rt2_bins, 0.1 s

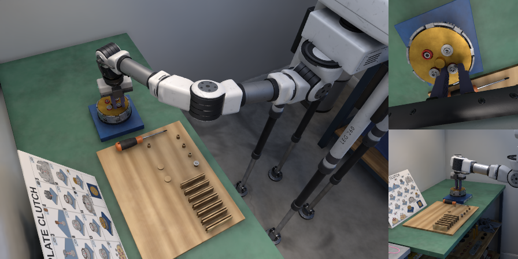R 753 -367 104, -1 0 -100, -99 14 0, 19. Base. Camera 932 410 933, -35 -52 -78, -87 49 7

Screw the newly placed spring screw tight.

0 128 128 128 128 128 128 177 128 128 128
